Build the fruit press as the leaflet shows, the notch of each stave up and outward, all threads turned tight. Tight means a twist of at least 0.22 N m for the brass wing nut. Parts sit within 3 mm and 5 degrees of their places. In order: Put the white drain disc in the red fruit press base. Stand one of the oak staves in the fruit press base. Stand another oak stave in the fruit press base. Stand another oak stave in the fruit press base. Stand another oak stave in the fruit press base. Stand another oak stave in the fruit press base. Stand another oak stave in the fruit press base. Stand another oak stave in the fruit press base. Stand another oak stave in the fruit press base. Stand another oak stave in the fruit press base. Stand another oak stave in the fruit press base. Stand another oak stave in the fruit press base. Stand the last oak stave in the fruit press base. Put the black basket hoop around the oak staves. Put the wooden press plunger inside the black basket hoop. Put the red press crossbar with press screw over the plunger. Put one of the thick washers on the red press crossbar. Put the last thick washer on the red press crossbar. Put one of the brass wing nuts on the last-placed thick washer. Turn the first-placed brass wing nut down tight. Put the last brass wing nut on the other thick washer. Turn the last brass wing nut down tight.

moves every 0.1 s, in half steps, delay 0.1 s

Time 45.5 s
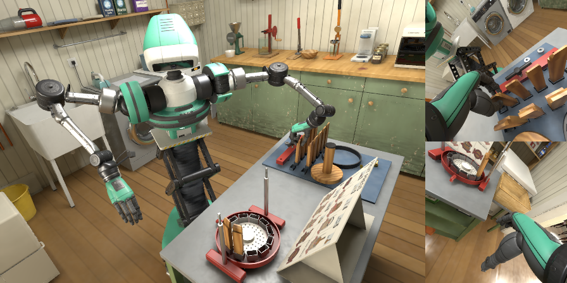C530 R409668427500600500565500424096t515488623i521605625m504606625r488607622l472604602e339570487 L590669518500600500576500435012t515468624i524441625m507442626r490460566l478461560e574598571

L500494500i500504500
L500474500t501495499i499500500m500503499
L496452498500498500500t501490498i499502499m499505498r500500499l501500498
L484452488500492500500t501486496i499504498m499507497r500500497
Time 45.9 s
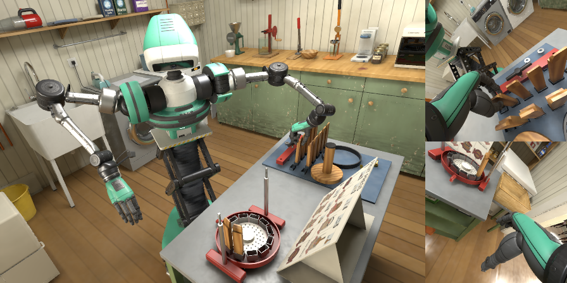C530 R409668427500600500565500424096t515488623i521605625m504606625r488607622l472604602e339570487 L590665518500600500576500435012t515469624i524442626m507442625r490460566l478461560e574597572

L466462474500482500500i499506497l501500497
L441468451500464498500t501488496r500500497
L419468431500446498500m500507497r500500497l501500498
L407464421498432498500i499506498l500500498
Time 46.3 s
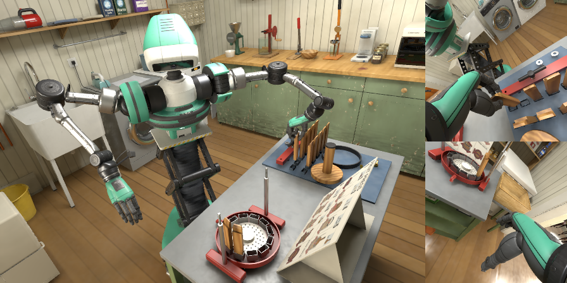C530 R409668427500600500565500424096t515488623i521605625m504606625r488607622l472604602e339570487 L583658512501600500585499447010t515467624i523442625m506443625r490460563l479461557e574596572

L403464417498422498500r500500497l500500498e500492506
L409466407498414498500e500488502
L419468397498408496500t500488497r500499497l500499498e500490494
L435472389500406496500e504486478
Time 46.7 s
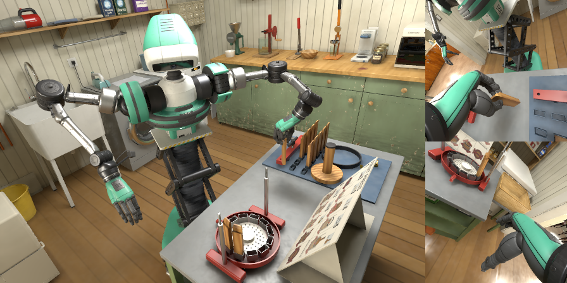C530 R409668427500600500565500424096t515488623i521605625m504606625r488607622l472604602e339570487 L563651495504600501600496499009t515467624i523442625m506443625r490460559l479461554e574594571

L449476381500406498500
L466482372498406498500r500499499l500499498
L478486366498406498500
L488490364498408500500e495468418
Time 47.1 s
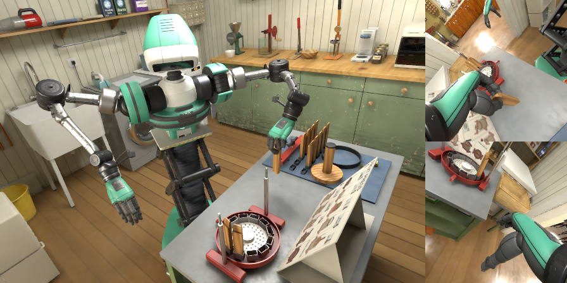C530 R409668427500600500565500424096t515488623i521605625m504606625r488607622l472604602e339570487 L551645466505600506572492569010t515467624i523442625m506443625r490459557l478459552e575590559

L492494364496412500500r499499499e485460406
L486498364496418498500
L472502366494428498500
L458504370492444498500
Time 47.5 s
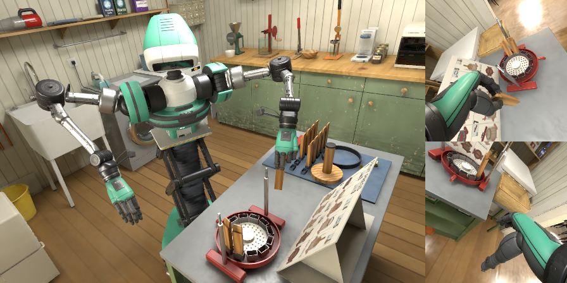C530 R409668427500600500565500424096t515488623i521605625m504606625r488607622l472604602e339570487 L548645442501600508525492597010t515467624i523442625m506443625r490458556l478459551e571583543

L446506377492460498500e439482385
L433510385492478498500e431496393
L423514391492492496500e427510401
L415516397492500496500e419520403
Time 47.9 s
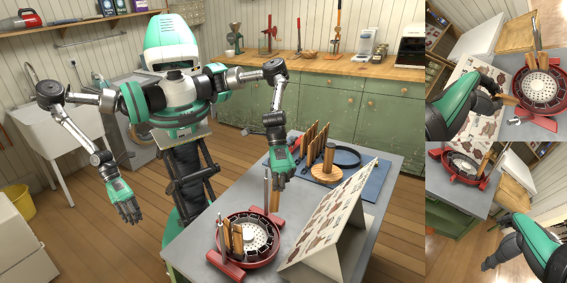C530 R409668427500600500565500424096t515488623i521605625m504606625r488607622l472604602e339570487 L537646415499600504495496600010t515467624i523442625m506443625r490458556l478459551e559580519

L411516401494500498500e409528409
L417518407e401534419
L429520421496500498500
L457528453
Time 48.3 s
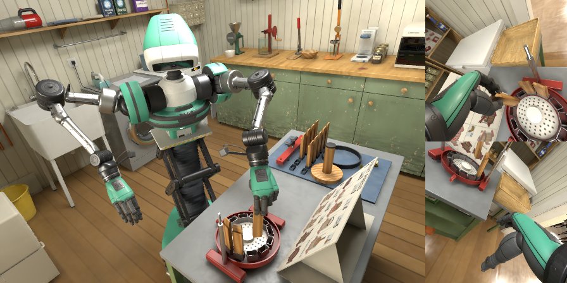C530 R409668427500600500565500424096t515488623i521605625m504606625r488607622l472604602e339570487 L517651393499600501494499600010t515467624i523442625m506443625r490458556l478459551e535588496

L486530482
L502522498
L504512500
hold
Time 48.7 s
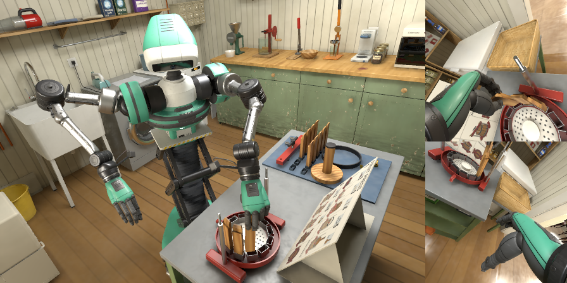C530 R409668427500600500565500424096t515488623i521605625m504606625r488607622l472604602e339570487 L513656389500600500494500600010t515467624i523442625m506443625r490458556l478459551e532592494

L498502500
hold
hold
hold
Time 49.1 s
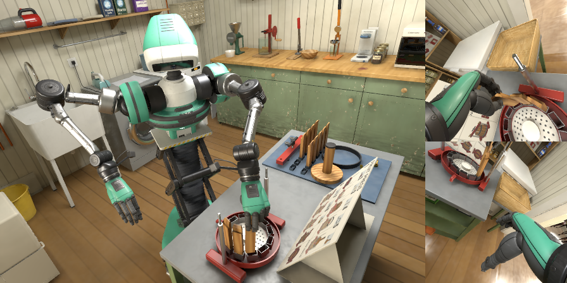C530 R409668427500600500565500424096t515488623i521605625m504606625r488607622l472604602e339570487 L513656388500600500494500600010t515467624i523442625m506443625r490458556l478459551e532592494

hold
L500502500502500494500
L500504500504500490500
L500504500504502492500
hold
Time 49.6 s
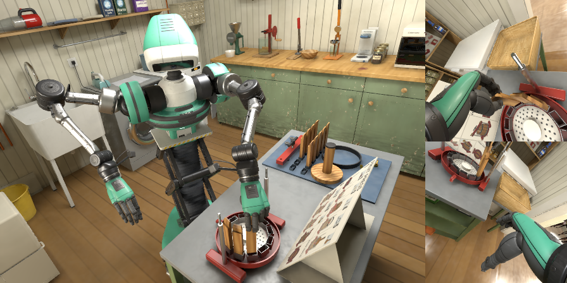C530 R409668427500600500565500424096t515488623i521605625m504606625r488607622l472604602e339570487 L513657389504600501494499600010t515467624i523442625m506443625r490458556l478459551e531592493

L500502500500500498500
hold
hold
hold
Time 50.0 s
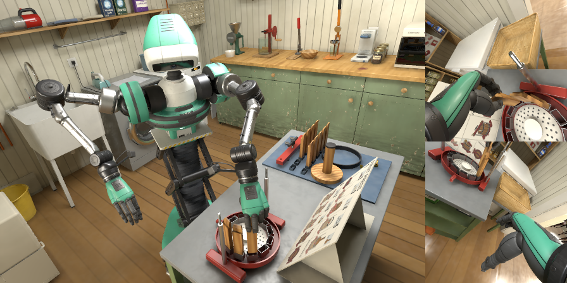C530 R409668427500600500565500424096t515488623i521605625m504606625r488607622l472604602e339570487 L513658388506600502495498600010t515467624i523442625m506443625r490458556l478459551e530592493

L498504500
L496506500500502500500
L496508500
L500508500
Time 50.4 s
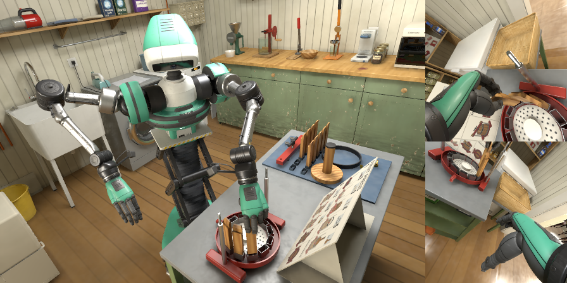C530 R409668427500600500565500424096t515488623i521605625m504606625r488607622l472604602e339570487 L513659388506600502495498600010t515467624i523442625m506443625r490458556l478459551e529593493

L502510500
L502510498
L500512500
L500512500
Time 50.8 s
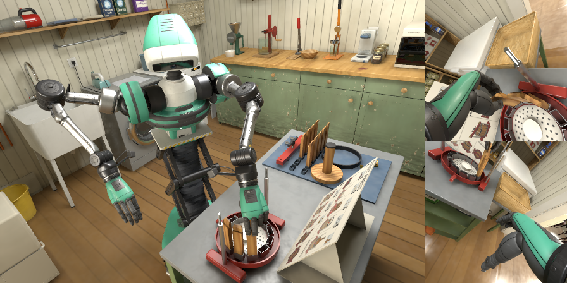C530 R409668427500600500565500424096t515488623i521605625m504606625r488607622l472604602e339570487 L513661388506600502496498600010t515467624i523442625m507443625r490458556l478459551e529595493

L500508500
L500502500
Lt499488496i499505499r500499499
hold
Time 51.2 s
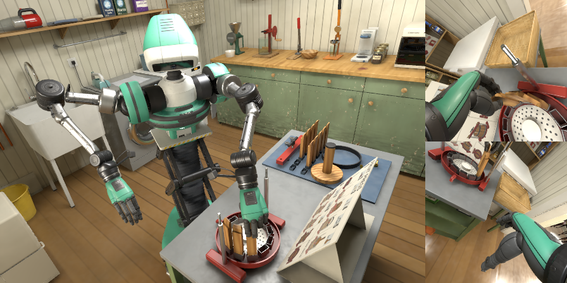C530 R409668427500600500565500424096t515488623i521605625m504606625r488607622l472604602e339570487 L513662388506600502495498600010t515467624i523442625m507443625r490458556l478459551e529595492

hold
L500512500
L500524502
L500524502
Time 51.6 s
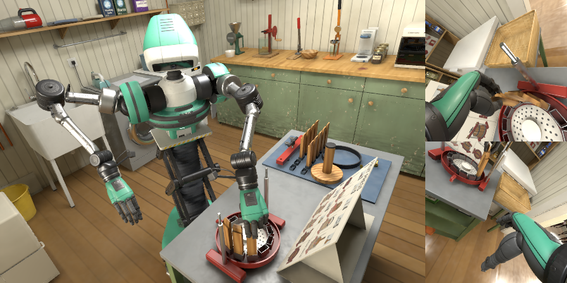C530 R409668427500600500565500424096t515488623i521605625m504606625r488607622l472604602e339570487 L513665388506600502495498600010t514467624i523442625m507443625r490457556l478459551e528597492

L502516500t500491498i500504499m499505498
L500508500t500497499i500501499m500502499
Lt500501500i500499500m500499500
Lt500501500i500498500
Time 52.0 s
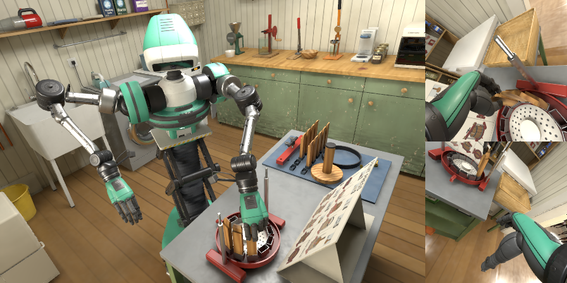C530 R409668427500600500565500424096t515488623i521605625m504606625r488607622l472604602e339570487 L513667388506600502495499600011t514468624i524442625m506442625r490457556l478459551e528598492

Lt500501500i500498500m500498500
Lt500502500i500497500m500497500
Lt500506500i500493500m500492500r500501501l500501501
Lt501504500r500501502l501502503
